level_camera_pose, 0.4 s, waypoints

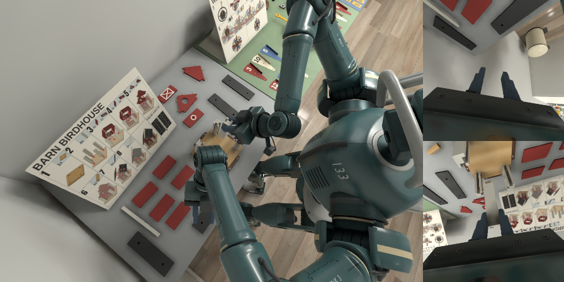R 114 582 293, -49 79 37, -59 0 -80, 23. L 41 619 11, 0 79 -61, 100 -1 -2, 36. Base. Camera 819, 9 92 37, 99 -10 0
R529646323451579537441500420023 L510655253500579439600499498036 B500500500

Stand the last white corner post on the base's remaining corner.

R530666307451579537441500419000
